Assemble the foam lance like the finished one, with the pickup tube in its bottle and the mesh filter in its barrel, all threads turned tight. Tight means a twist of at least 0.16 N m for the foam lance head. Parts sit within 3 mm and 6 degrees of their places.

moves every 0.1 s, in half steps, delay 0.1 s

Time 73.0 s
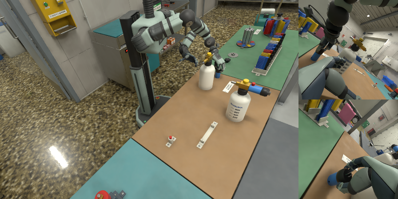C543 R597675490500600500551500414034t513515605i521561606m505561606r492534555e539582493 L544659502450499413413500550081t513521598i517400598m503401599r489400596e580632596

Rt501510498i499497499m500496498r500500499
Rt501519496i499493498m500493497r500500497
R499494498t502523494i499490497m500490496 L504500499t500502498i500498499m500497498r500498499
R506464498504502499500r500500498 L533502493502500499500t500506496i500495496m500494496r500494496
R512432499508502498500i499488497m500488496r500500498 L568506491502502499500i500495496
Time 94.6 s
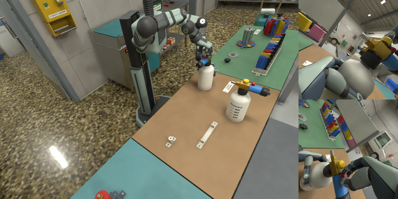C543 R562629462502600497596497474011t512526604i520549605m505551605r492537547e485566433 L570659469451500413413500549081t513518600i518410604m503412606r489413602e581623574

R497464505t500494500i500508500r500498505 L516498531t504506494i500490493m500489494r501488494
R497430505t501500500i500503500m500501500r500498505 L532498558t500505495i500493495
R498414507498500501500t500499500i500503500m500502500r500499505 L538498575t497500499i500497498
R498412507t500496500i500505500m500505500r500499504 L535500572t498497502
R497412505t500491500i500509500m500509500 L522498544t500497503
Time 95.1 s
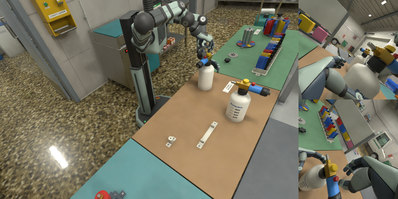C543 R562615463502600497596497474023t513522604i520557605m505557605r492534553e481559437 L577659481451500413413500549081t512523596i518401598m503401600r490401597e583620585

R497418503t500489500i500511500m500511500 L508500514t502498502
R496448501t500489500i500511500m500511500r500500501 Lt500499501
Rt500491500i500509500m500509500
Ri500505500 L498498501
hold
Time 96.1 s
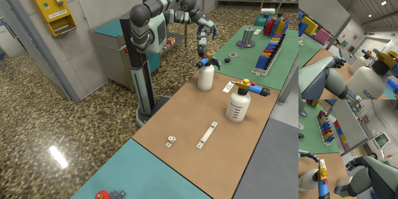C543 R562601463502600497596497474055t512505604i520573605m505573605r492534556e480555440 L579659484451500413413500549081t512521598i518401598m503401600r490400596e584620587

hold
hold
hold
hold
hold
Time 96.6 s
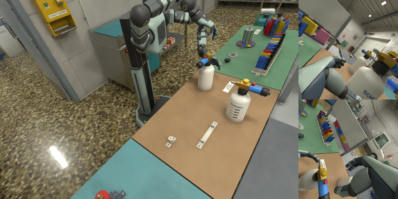C543 R562601463502600497596497474055t512505604i520573605m505573605r492534556e480555440 L579659484451500413413500549081t512521598i518401598m503401600r490400596e584620587

done
